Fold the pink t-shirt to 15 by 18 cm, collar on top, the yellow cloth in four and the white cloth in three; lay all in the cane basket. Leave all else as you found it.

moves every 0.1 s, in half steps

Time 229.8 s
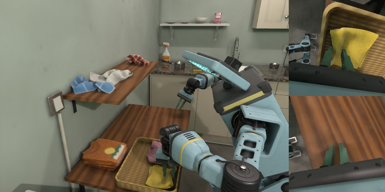C522 R555659577447577464416461538014e650617636 L524669424500600500403500525024e566614359

L511488499
L511484499
L509480498
L505474497
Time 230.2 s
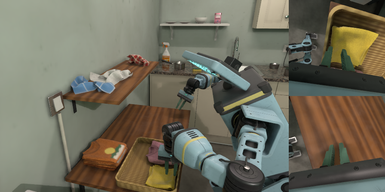C522 R555659577447577464416461538014e650617636 L526665423500600500403500525024e567613358

L500468500
L496464505
L496462507
L493468508
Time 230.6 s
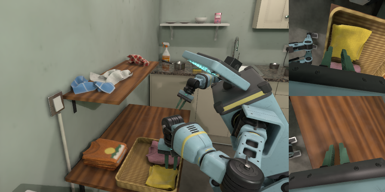C522 R555659577447577464416461538014e650617636 L526657424500600500403500525024e566612359

Re500502500 L493476508e490486507
L497488503
hold
hold
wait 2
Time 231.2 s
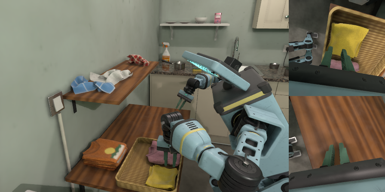C522 R555659577447577464416461538014e650617636 L525655425500600500403500525024e565610360

L497500503500502500496
L491500508502506501500
L482500518501514502496
L476502524501518502500
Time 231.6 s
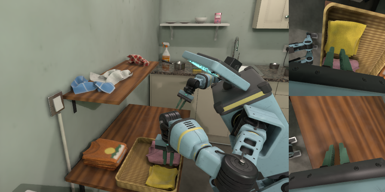C522 R555659577447577464416461538014e650617636 L522655428499600500405499532016e563610361

L471504529501524502496
L466504530503526505500
L466504532503528505497
L466504532503528505500
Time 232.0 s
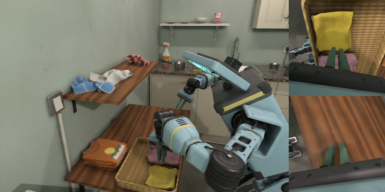C522 R555659577447577464416461538014e650617636 L515656434497600503414496550009e556609366

L464506529503528505497
L465508527503528505500
L463512529503528503497e472498523
L460518530503528503500e472496525
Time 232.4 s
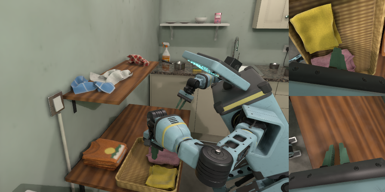C522 R555659577447577464416461538014e650617636 L507658441495600506426493567000e550609371

L461524528503528505500
L464530525503526505500
L474534517503522503500
L486538511502516501500
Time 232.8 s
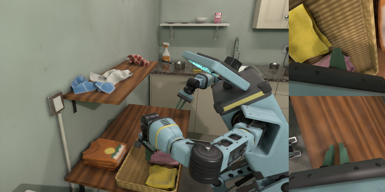C522 R555659577447577464416461538014e650617636 L500665446494599508440490579000e546610376

L494540505
L499538502
L499528502
L500518500
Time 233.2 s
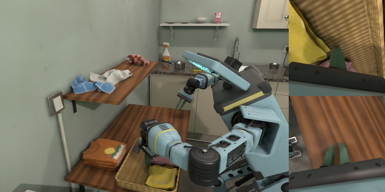C522 R555659577447577464416461538014e650617636 L500672446495599508441490580000e545613377

L500510500
hold
hold
hold
L503500503
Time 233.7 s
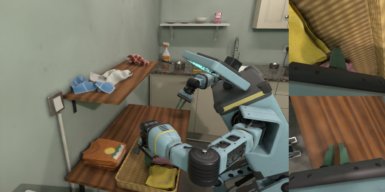C522 R555659577447577464416461538014e650617636 L500673446494599509441490580000e545614377

L505500506
L506500508499502502500
L508500509
L508500509
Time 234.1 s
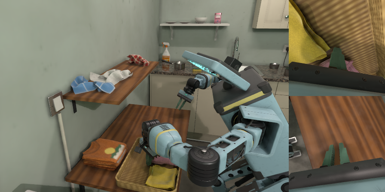C522 R555659577447577464416461538014e650617636 L502673448494599508442489581000e544614377

L508500509
L505500510
L505500510
L505500510
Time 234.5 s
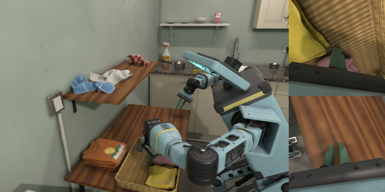C522 R555659577447577464416461538014e650617636 L503673450494599508442490581000e544614378

L505500510
L505500510
L505500510e497492503
L505500510
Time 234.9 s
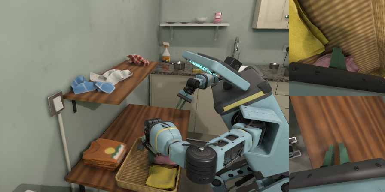C522 R555659577447577464416461538014e650617636 L504673452494599508442489581000e543613379

L505500510
L502500509
L501500504
hold
hold
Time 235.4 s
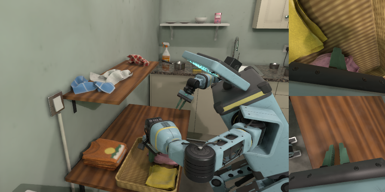C522 R555659577447577464416461538014e650617636 L505673453494599508442489581000e542613380

hold
hold
L497498495
L495494490
L494484486
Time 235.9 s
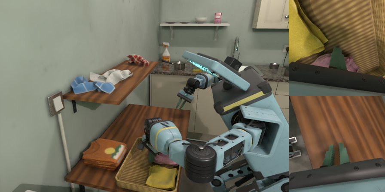C522 R555659577447577464416461538014e650617636 L504672452494599508442490581000e543613379

L496476484
L498464487
L501456490502502499500
L504454493500508500500
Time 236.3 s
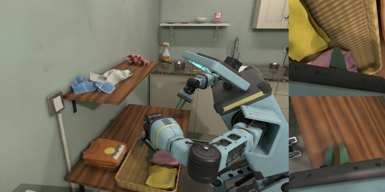C522 R555659577447577464416461538014e650617636 L504664449494599510443489581000e545611377

L509456496500512500500
L518460497500514500500
L524460495500514500500
L527464493500514500500
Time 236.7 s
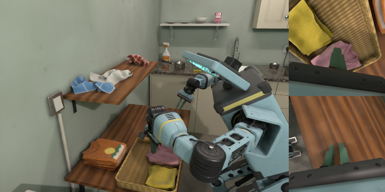C522 R555659577447577464416461538014e650617636 L508655448495599510452489587000e546608375

L525470493500512500500e514484489
L518480495500508500500
L511488497
L504496499499502498500
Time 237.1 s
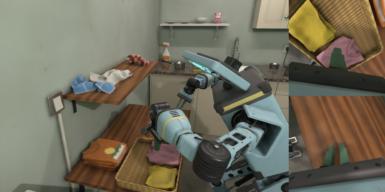C522 R555659577447577464416461538014e650617636 L511651447495599510456489589000e549606373

hold
hold
L500500500
R500500500500500500516
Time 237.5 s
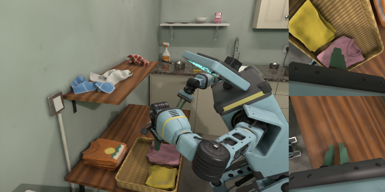C522 R555659577447577464416461538015e650617636 L511651447496599510457490590000e548606374

R500496500 L502496501500504500500
R499490498502500501500 L502492501500508500500
R497482497504502501500 L503484503498512501500
R495474494506502502500 L505476504498518501500
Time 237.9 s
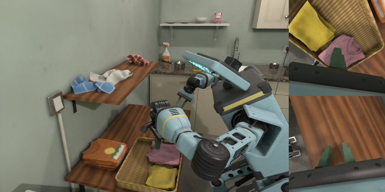C522 R555656576447577466417459538030e649617636 L512648448496600509464490593000e548605374

R494468492508502502500 L509470505496524499500
R492462491508504502500 L508468507496528499500
R490460491508504502500 L506468508496528501500
R488460490508502502500 L506466508496528501500
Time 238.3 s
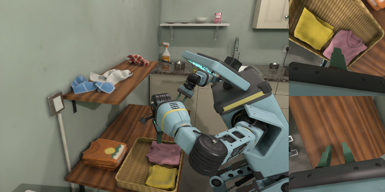C522 R553648574445578471418456537030e644619637 L514641449498600507483493598000e546603376

R489462488508502500500e456506502 L506464508494528498500
R489460488508504500500 L506464508494530498500
R489460488508504502500 L504464507496530501500
R487460486508504502500 L504464509496528501500e494476515
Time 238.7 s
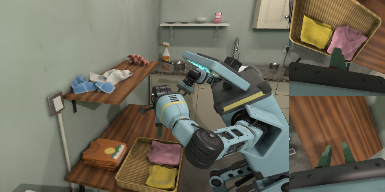C522 R550639572443579477420453537030e633620637 L515633451499600503506497600000e544599380

R487460486508504502500 L504464509496528499500
R487458486508502502500 L504462509494528500500
R487458486510502503500 L503462511493528502500
R486456483510502503500 L501462511493528504500
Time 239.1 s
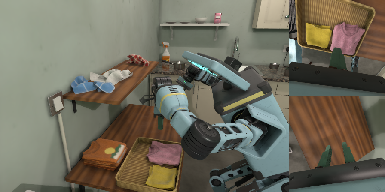C522 R547630568442580484421450535030e621619635 L516625453498600499527501596000e542595384

R484456483507502504500 L499462510492526506500
R485456481507502504500 L499458512492526506500
R485454481507502504500 L499456512491526508500
R485454479507502504500 L496458513490526507500
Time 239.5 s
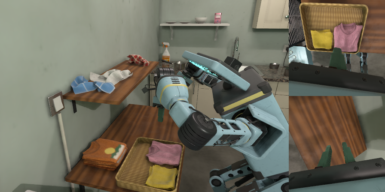C522 R544620564439579489423446534030e608615631 L515616456492600494545509589000e540590390

R483454478507502504500 L496456515490526507500
R481452478507502504500 L496456515490526507500e498468529
R482452476507502504500 L494454515491526510500e504464522
R483452474507502504500e466450473 L492454514491526510500e507458525
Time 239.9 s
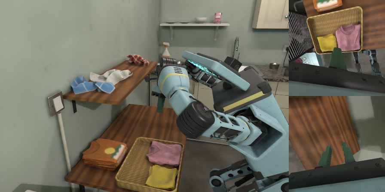C522 R540609559437577494425442532030e596609625 L514606459484598489561519577000e540583396

R480452475507502504500e476440476 L491456516490526507500e509456526
R480454475507502504500e482440476 L492456519490526507500e511458526
R480454475507502504500e485440473 L491456518491526508500e512462524
R480454475507502504500e487440471 L489458518491526508500e512466522
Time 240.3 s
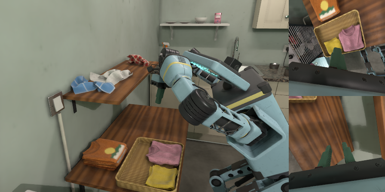C522 R535599554435576500427438530030e592595619 L512596463477596485574527562000e542574402

R478456475507502504500e490442470 L489458518491526508500e510468522
R478458475507500504500e486452469 L489460518491526508500e510472522
R478460475507500504500 L489462518491526510500e508476521
R476462476507502504500 L487464517491526510500e506480521
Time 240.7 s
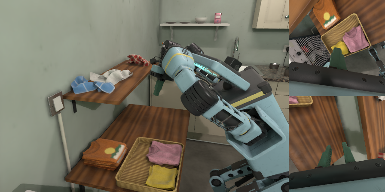C522 R530590548433574504429435527030e588585613 L510587467467593484582536544000e544568406

R476462476507502504500 L487464517493526510500e506484516
R476462476507502504500 L484464518496524513500e507486512
R474460474507500504500 L482464520497524516500
R472460473507500504500 L480464519497526516500
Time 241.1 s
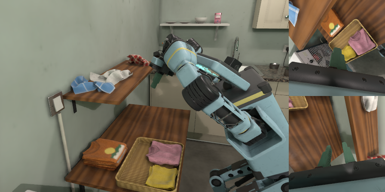C522 R525581543431572509431431523030e584578604 L506579471456589489585546526000e546564409

R470460475507502504500 L477464520498526514500
R467462476507502504500 L475464522498524514500
R467464476507500504500 L472468523497524516500
R465468477507500504500 L470470523497526516500
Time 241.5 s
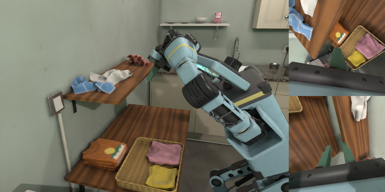C522 R517573538430570514433429520030e580572595 L501572476445583496583555509000e546563412

R463472477507500504500 L469472522498526514500
R461478478507502504500 L465476521498524514500
R458486481505502504500 L461484520498524514500
R453492484505500504500 L456488521498522514500
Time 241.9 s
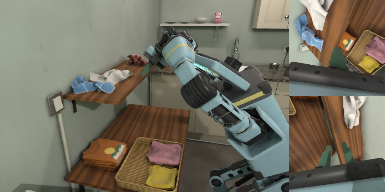C522 R508569534428568518435426517030e577569586 L493567480437577506577563493000e545564413

R446496486505500506500 L448490522500520513500e480520511
R439498488 L439494524503518511500
R438500492501500504500 L435498523503514511500
R443502496 L440496520502512509500e478524525
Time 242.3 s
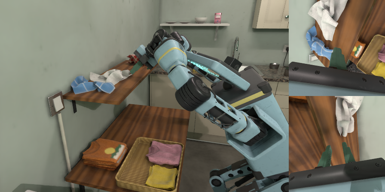C522 R495569532427565519437424516030e574570578 L480566485432572515570569485000e541568416

R459500498 L456496516500508506500e481522524
R475500501499500502500 L472498509501506504500
R490500499 L489498503
hold
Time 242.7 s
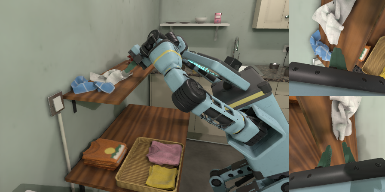C522 R490569532426565519437424516030e572571575 L474566487431570518568571482000e538571420

L500500500
hold
R499500502500500500488
R498500501500498500500 L496500501
R495502503500494500500 L489502503
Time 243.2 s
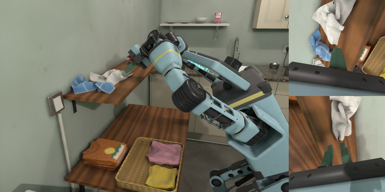C522 R490569532426564519437424516018e572571575 L474566487431570518568571483000e538571420

R492504506499490498500 L479504506
R487506509499488496500 L471506508
R485508508499486496500 L464508510
R483510508499482496500 L459510511
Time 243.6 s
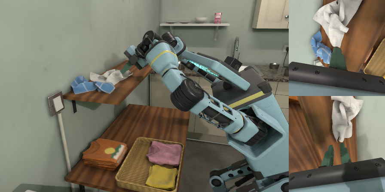C522 R488570534426566512434425510018e571573578 L468567489432571518568571482000e537572424

R481512507500482494500 L457512511500498500500
R481512507500482494500 L459516511
R482514503499484496500 L462516508
R482514503499490498500 L464518508
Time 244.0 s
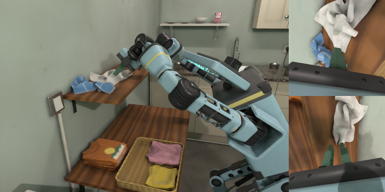C522 R484573535428570502430428502018e570576579 L459570491432571517569571483000e536574430

R481514501499494498500 L466522509
R482516499 L466524509
R484518499 L469526506
R485516500 L476524505
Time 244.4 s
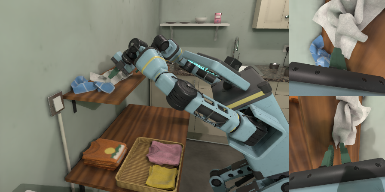C522 R480577535429570500430429500018e569578579 L452575493432571517569571483000e534576435

R490510499 L484516504
R494506498 L491510504
hold
hold
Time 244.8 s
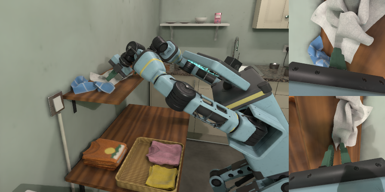C522 R478578535429570500430429500018e568579578 L449578494431571517569571483000e534578436

L500500500
hold
R498500499
R496504499
R494506498
R494508500
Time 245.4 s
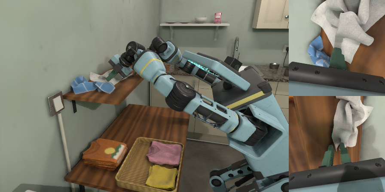C522 R478579535429570500430429500018e568579578 L449578494431571517569571483000e534578436

R494508500
R492508500
R492506500
R492506500
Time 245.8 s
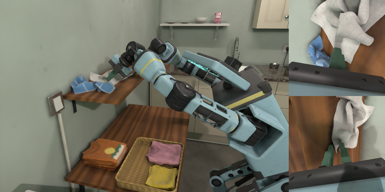C522 R476580535429570500430429500018e567580577 L449578494431571517569571483000e534578436

R500500500
hold
hold
hold
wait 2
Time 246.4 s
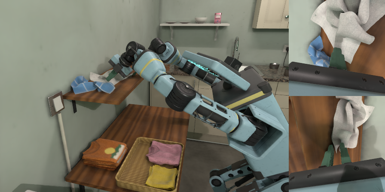C522 R476580535429570500430429500018e567580577 L449578494431571517569571483000e534578436

R498498501
R494498500500500500503
R492498498500500500503
R494500498500500500491
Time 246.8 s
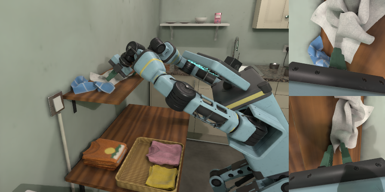C522 R475580535429570500430429500021e567580576 L449578494431571517569571483000e534578436

hold
R502504501500500500490
R504506501500500500497
R504506501500500500495
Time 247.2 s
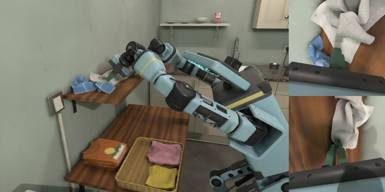C522 R475581535429571500429429500003e567580577 L449578494431571517569571483000e534578436

R504504501
R504504501
hold
hold
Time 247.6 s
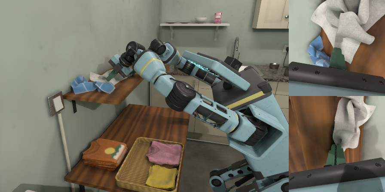C522 R476582535429571500429429500002e567581578 L449578494431571517569571483000e534578436

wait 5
L500502500
L500506500
L500510500
L500512500
